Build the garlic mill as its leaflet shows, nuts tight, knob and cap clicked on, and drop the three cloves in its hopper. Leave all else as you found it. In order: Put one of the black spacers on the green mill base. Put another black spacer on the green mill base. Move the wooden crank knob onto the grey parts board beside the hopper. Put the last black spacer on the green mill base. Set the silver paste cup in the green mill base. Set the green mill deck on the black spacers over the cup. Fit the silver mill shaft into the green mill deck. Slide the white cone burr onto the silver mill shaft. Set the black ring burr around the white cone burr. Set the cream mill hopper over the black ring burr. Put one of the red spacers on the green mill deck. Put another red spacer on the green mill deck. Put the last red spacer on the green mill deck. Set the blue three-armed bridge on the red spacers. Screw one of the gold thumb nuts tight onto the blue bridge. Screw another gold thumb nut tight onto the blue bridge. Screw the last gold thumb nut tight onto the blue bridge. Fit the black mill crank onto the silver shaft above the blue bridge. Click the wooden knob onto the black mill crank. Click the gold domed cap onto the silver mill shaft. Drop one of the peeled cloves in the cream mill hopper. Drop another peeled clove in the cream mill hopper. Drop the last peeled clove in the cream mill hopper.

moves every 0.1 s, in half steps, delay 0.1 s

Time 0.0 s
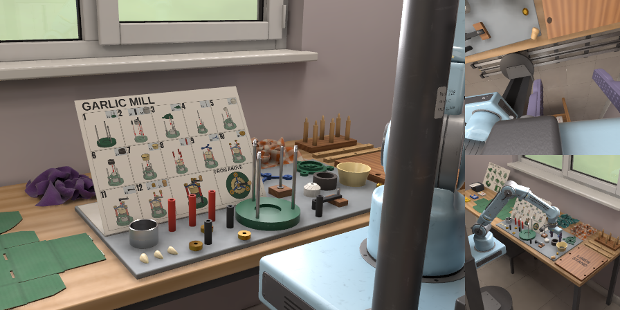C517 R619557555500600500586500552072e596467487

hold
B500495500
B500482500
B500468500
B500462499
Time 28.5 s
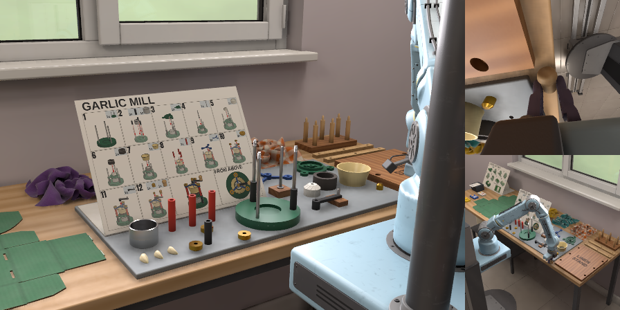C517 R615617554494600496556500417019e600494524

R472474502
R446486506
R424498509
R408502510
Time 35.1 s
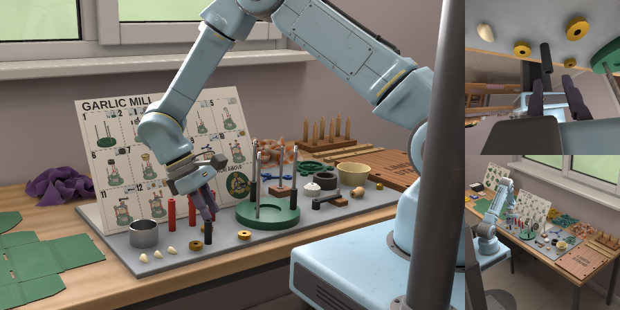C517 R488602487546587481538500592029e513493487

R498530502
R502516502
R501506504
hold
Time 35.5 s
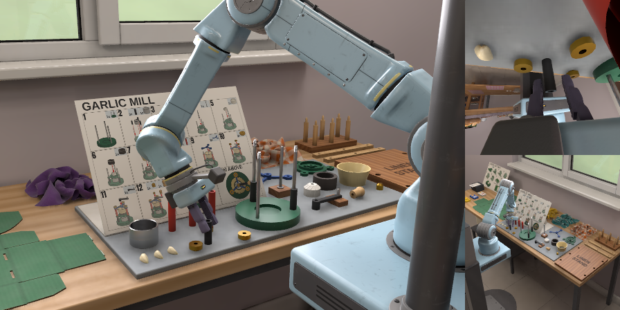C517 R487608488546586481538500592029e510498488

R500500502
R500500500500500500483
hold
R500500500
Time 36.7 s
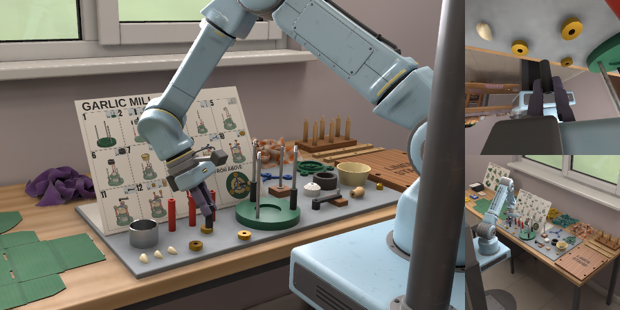C517 R488597489546587482537500593015e514492487

R537412537500476500500
R550420548500468498500
R559426555500462500500
R562434558500462500500
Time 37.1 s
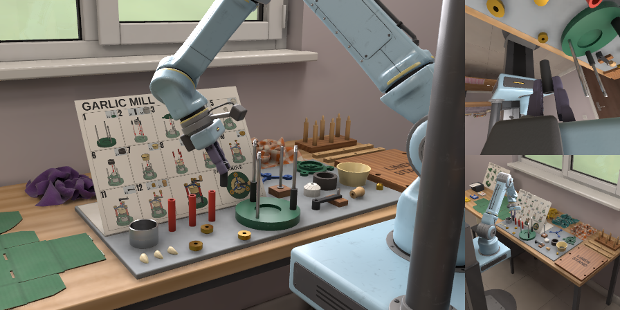C517 R497578497549587491518500598015e525478483

R560436558500462500500
R552442552502464500500
R542454542502472498500
R526476527500482498500
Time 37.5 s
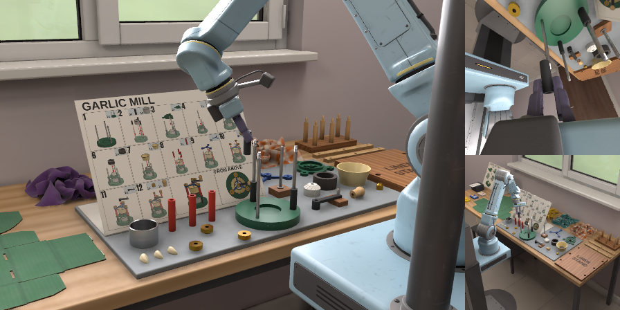C517 R509565509549587505491500600015e538468480

R513496513500490500500
hold
hold
hold
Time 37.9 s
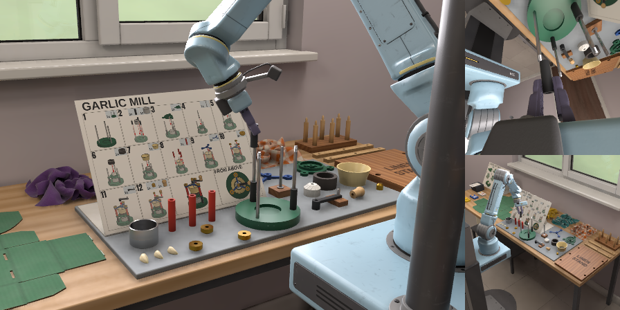C517 R512563512549587508484500599015e541465479

R500500500
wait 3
R502500500
R505502497
R509502494
R511502494500502500500
R511502494
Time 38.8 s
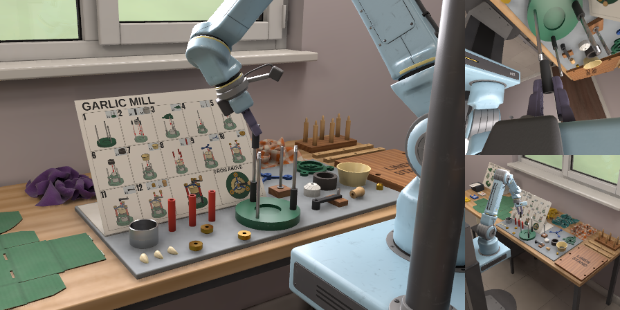C517 R513564511549587508484500599015e542465479

R509502496
R505506497
R502510498
R500512500
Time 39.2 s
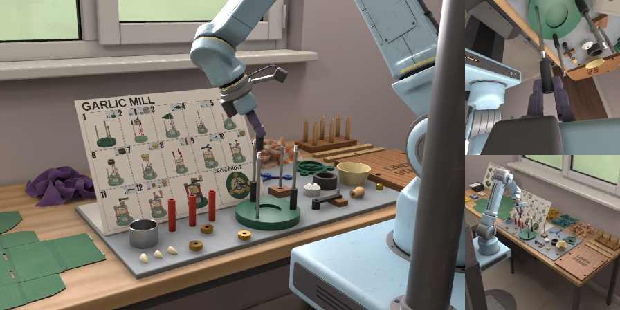C517 R515564510549587508485500599015e543464479

R500510500
R500510500
R500512500
R500512500
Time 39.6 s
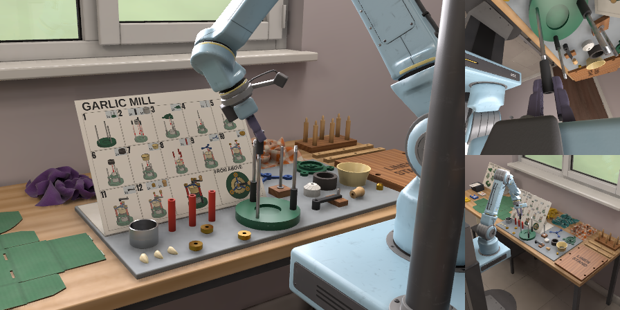C517 R515567510549587508485500599015e542465480

R500512500
R500512500
R500510500
hold
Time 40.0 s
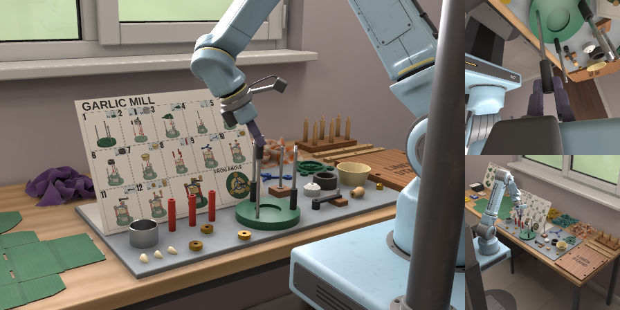C517 R515569510549587507485500599015e540466481

hold
R500520500
R500544500
R500566500
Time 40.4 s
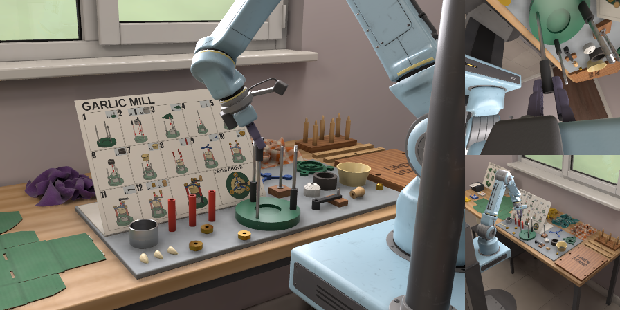C517 R515571510549587508485500599015e539467482

R500576500
R500580500
R500578500
R500574500
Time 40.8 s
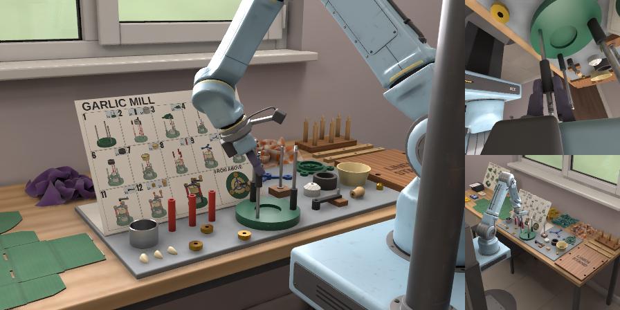C517 R515587510550587507485500599015e532476488

R500566500e472544529
R500550500
R500530500
R502514498
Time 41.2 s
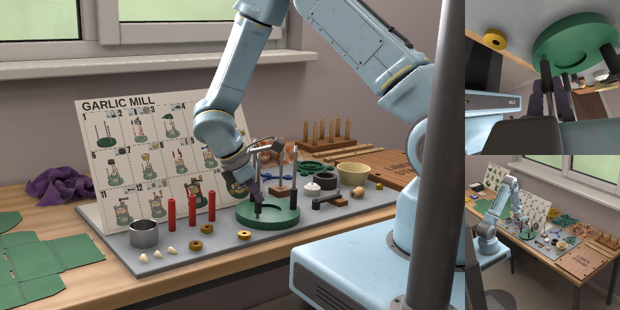C517 R515601510550587507485500599015e525485493

hold
hold
R502498500500500500510
R502498500500500500507
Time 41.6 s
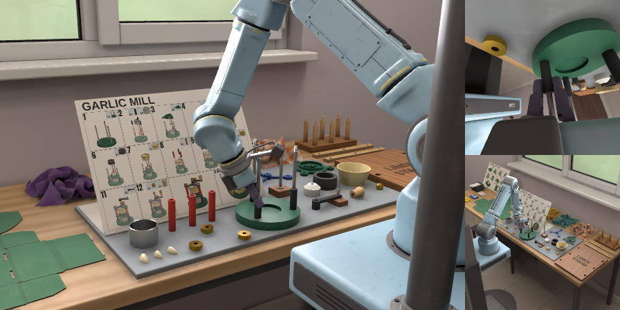C517 R515603510549587508485500599015e524486494

hold
hold
hold
hold
R487482497
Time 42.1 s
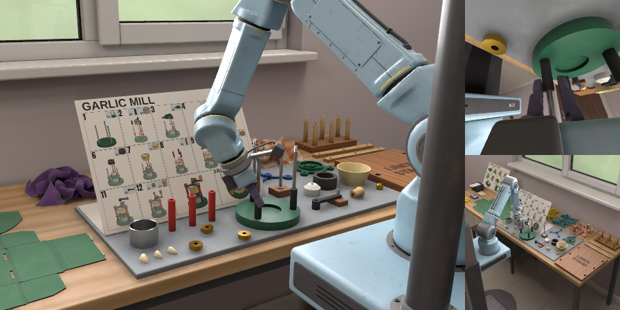C517 R515603510549587508485500599022e525486494

R470464492500504500540
R443456482499516504540
R420460473498528509540
R404476462499542515540
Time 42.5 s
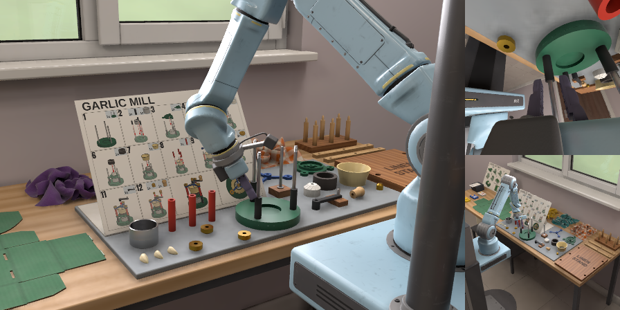C517 R509597508549587505490500600030e525483491

R398494457502550516530
R392504456503554516500
R394506456503552516500
R394504456506554517500
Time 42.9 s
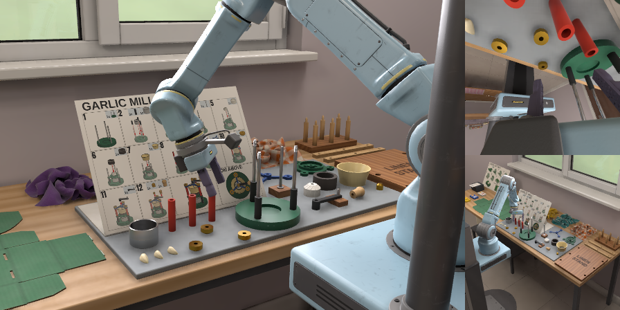C517 R487594499538592491525499597072e520486489

R394504458508554517500
R393504460510554516500
R395508462509552514500
R413520468511544512500
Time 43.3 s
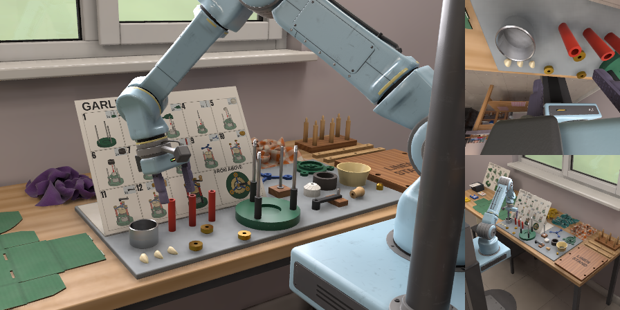C517 R464595490521597484561500579072e512491484

R435536475508532508500
R462544486505520505500
R485540495
R498522500
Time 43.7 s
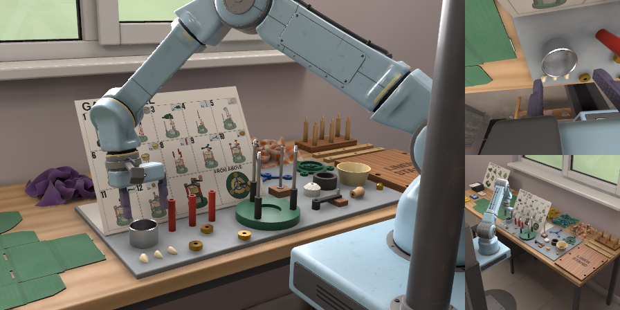C517 R449601484511598486579500561072e504499479

hold
hold
hold
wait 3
R496514501
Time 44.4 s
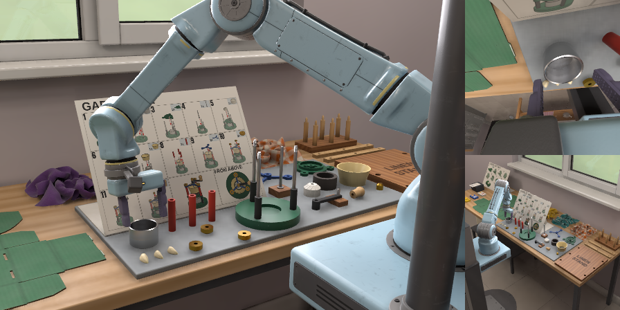C517 R449604484511598486579500561072e503500479

R494528501500502500500
R496530501
R498524500
R502514502
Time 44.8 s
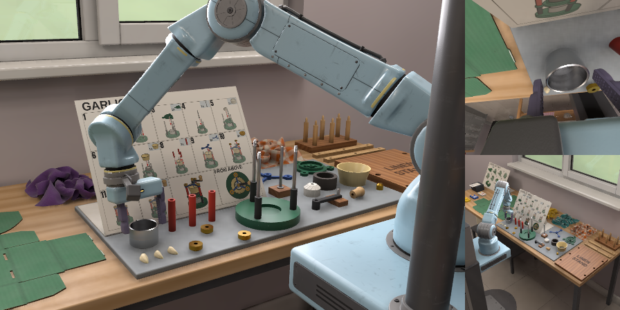C517 R448609484511598486580500560072e501504479

R505506505
hold
hold
R500500500500500500483
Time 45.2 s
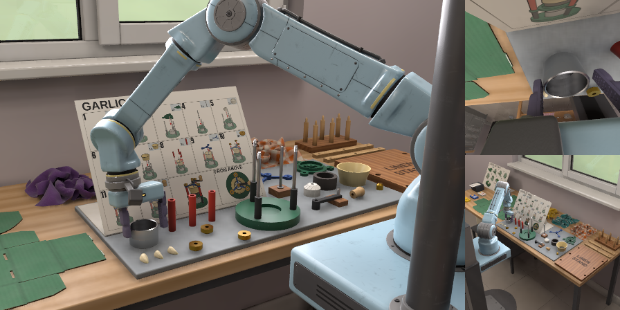C517 R449610485511598486580500560072e501505480

hold
hold
hold
R500500500500500500494
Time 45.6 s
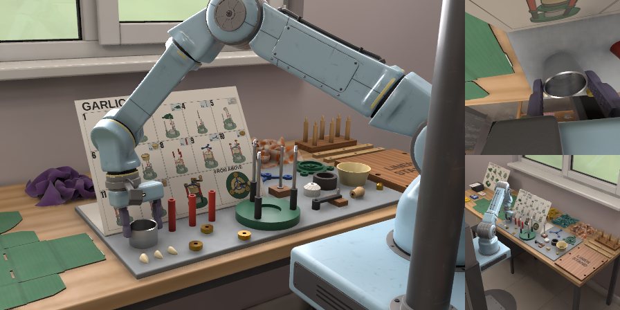C517 R449610485511598486580500560059e501505480

hold
hold
hold
R500478500
R502454500
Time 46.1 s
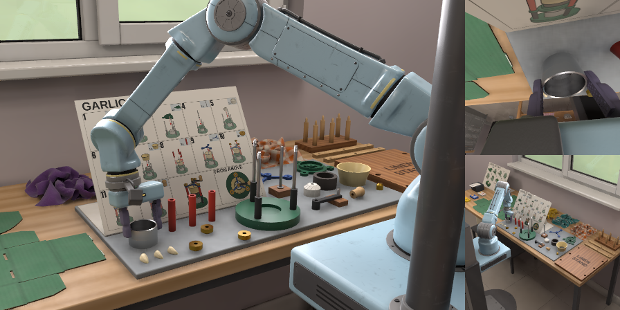C517 R449610485510598486580500560058e501505480

R509428504e529452500
R519414510e540442504
R538410522500498500500
R556420529
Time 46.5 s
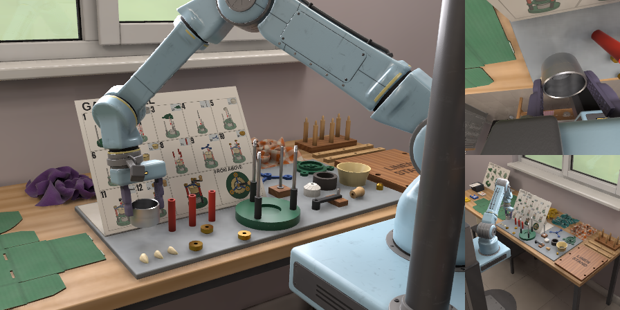C517 R451597486510599486580500560058e507495480

R572438537
R581448543
R586454545
R583458543
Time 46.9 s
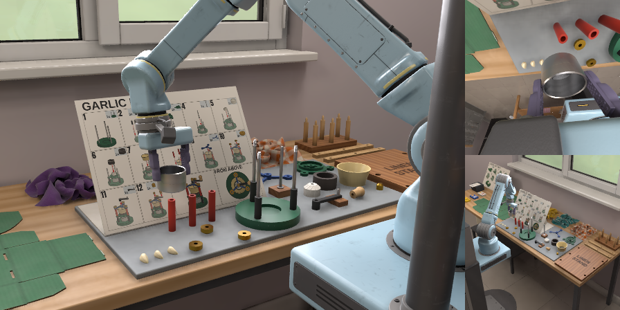C517 R465582494510599486579500561058e521481482

R586458545
R584456545500498498500
R584456545
R586456547500498500500
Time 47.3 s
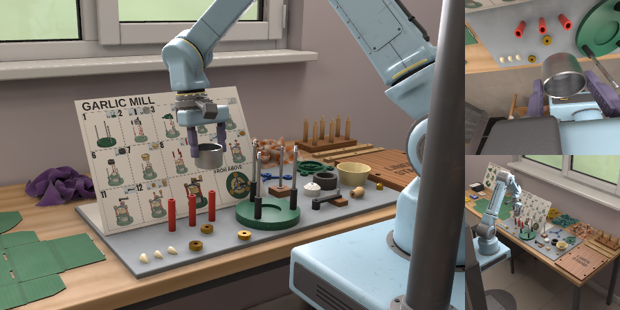C517 R484573503511598486579500561058e535471483

R586458545
R583460543
R579476542
R574498539
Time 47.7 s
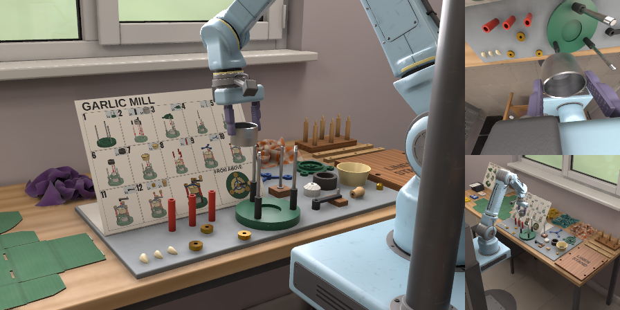C517 R503563513510599486579500562058e549463482

R551534528
R533568517
R514588509
R505590503
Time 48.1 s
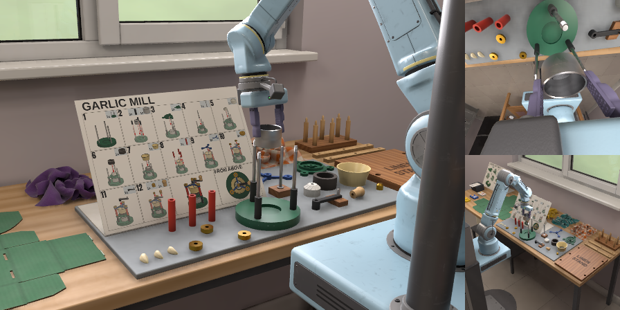C517 R514570519511598486579500562058e553464486

R500566498
R500546498
R500520500
hold
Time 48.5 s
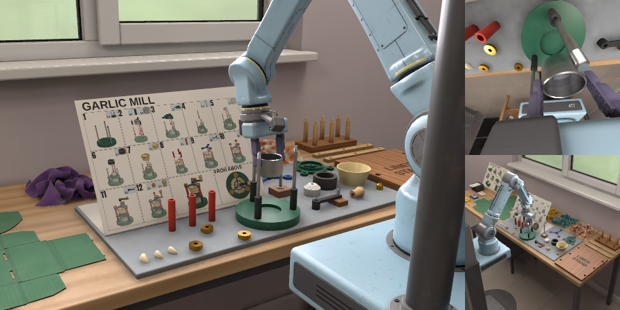C517 R515585520511598486579500562058e547471494

hold
hold
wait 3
R500520500
R502540500500498498500
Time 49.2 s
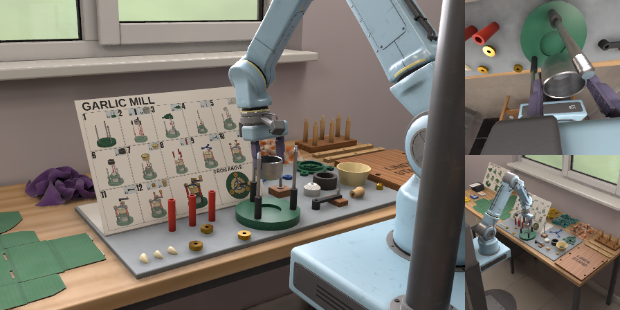C517 R515586520511598486579500562058e547471494

R502558500
R502564498
R500560498
R500552500
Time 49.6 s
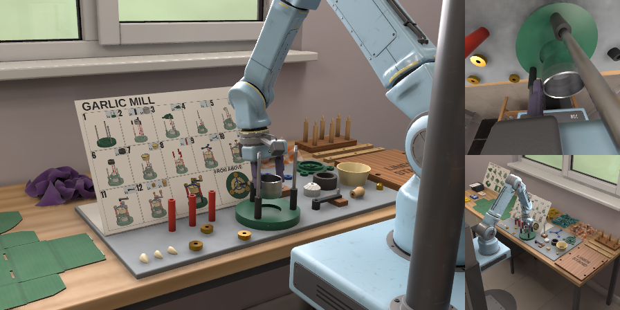C517 R515599519512598486578500563058e542477499

R500538502
R500526500
R500516500
R500512500
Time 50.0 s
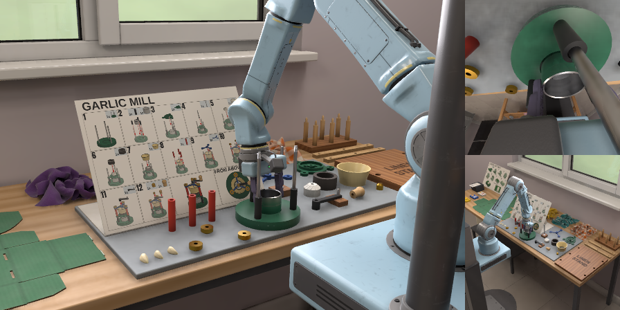C517 R515606519512598486578500563058e538483503

hold
hold
hold
R500500500498500500510
R500500500498500500505
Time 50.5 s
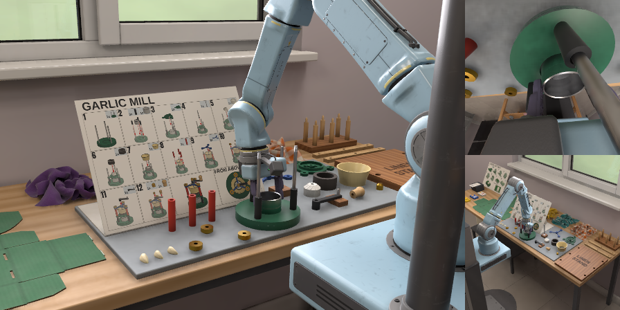C517 R515608520512598486578500563058e538484504

R500500500
hold
hold
hold
R500480500
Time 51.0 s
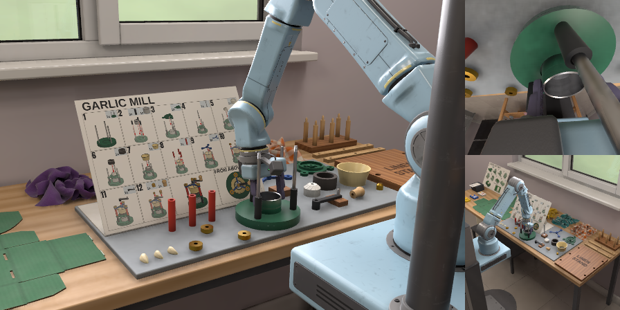C517 R515608520511598485578500563063e538485504

R500456500
R500428500
R501412506500500500467
R509410523502498502500
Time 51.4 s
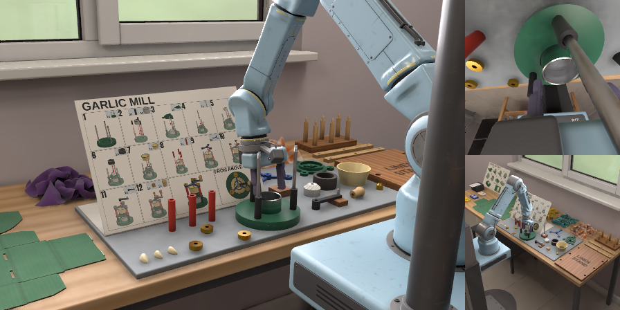C517 R515599520511598485578500562063e542479500

R520420545502496502500
R532446569502494502500
R539474586503492503500
R544490595503490503500
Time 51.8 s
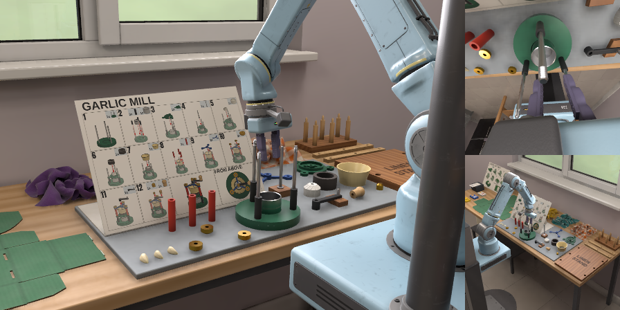C517 R519582528511599487576500564030e551471496

R546496596505490503500
R544500595505492505500
R544500597505492505500
R546500598505492503500
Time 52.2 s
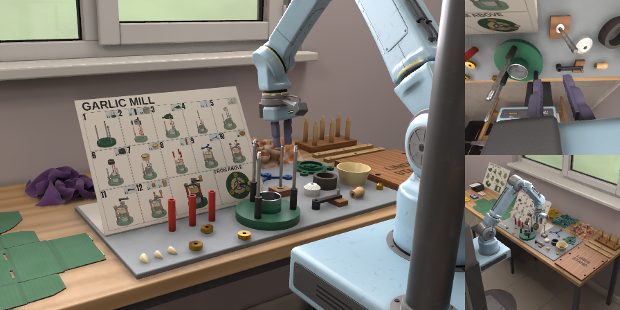C517 R529581549508599491572500570030e558474504

R544498597505492503500
R544498595505490505500e539536545
R543498593505490505500
R546498596505492503500
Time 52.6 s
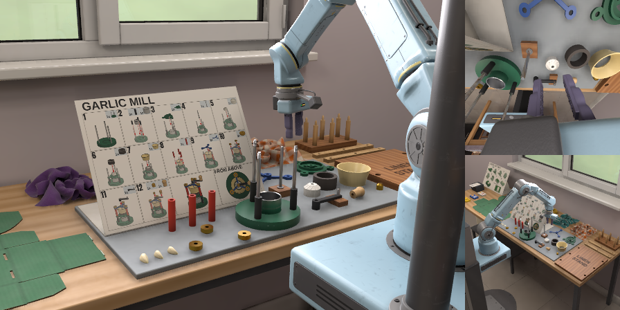C517 R538580570506600494567500574030e565482514

R544498595503492503500
R546500596503492505500
R545504594505492505500
R542516589505492505500
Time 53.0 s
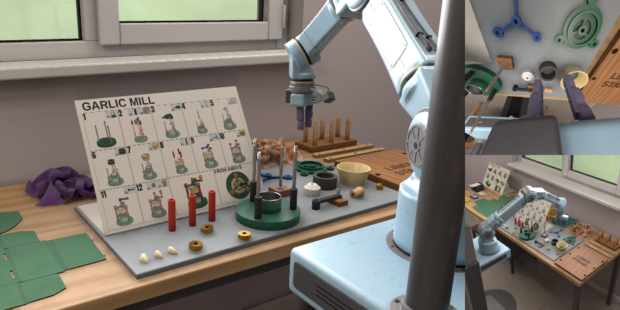C517 R548580591503600497562500579030e571492524

R536534578503492503500
R526562560503494503500
R516586537
R508596517
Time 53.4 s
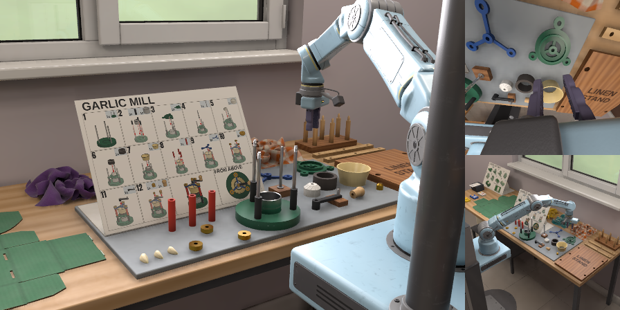C517 R556587608500600499557500582030e575509533

R501590504
R498572498
R498544498
R500520498
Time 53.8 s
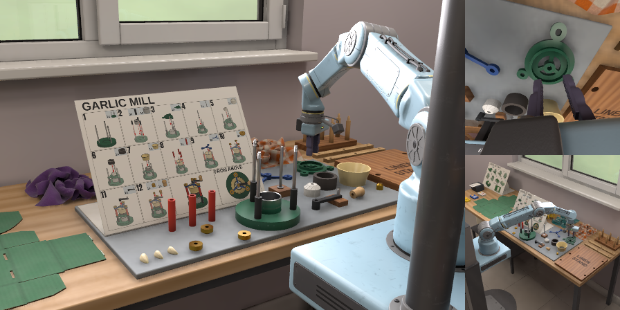C517 R557606610500600500557500582030e575522537

hold
R500500500
hold
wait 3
R500512500
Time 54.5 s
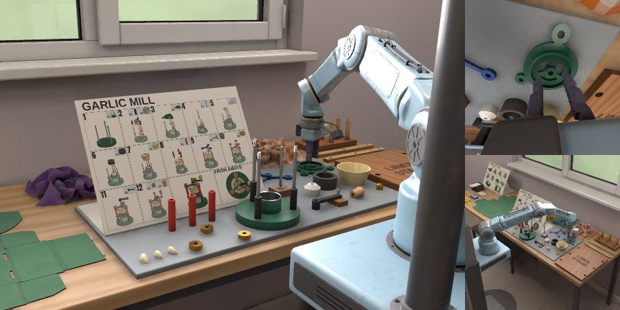C517 R557608610500600500557500582030e575523538

R500526502
R500530502
R500524500
R500512502
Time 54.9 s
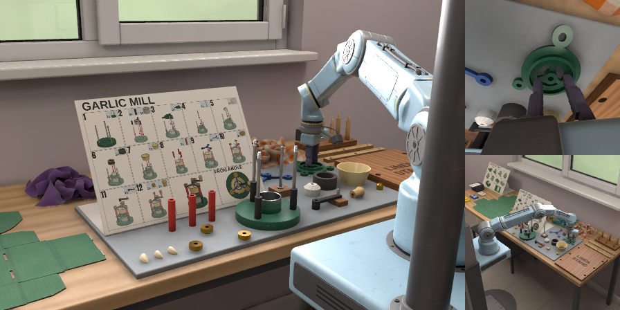C517 R557613610500600500557500582030e574526539

R501504504
hold
R500500500500498500500
R500500500500498500483
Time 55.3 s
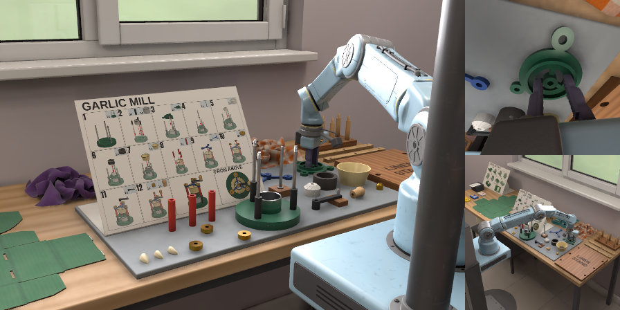C517 R557614610500600500557500582030e574528539

hold
hold
hold
hold
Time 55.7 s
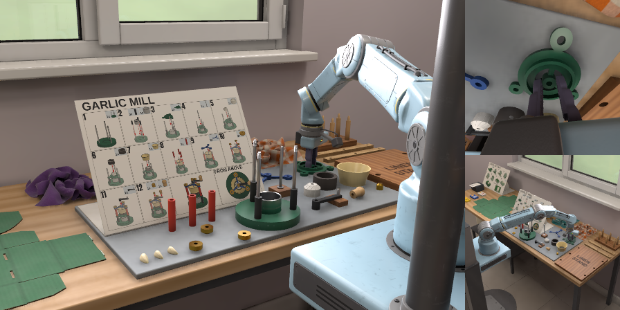C517 R557614610500600500556500583020e574528539

hold
R500500500500500500490
hold
hold
hold
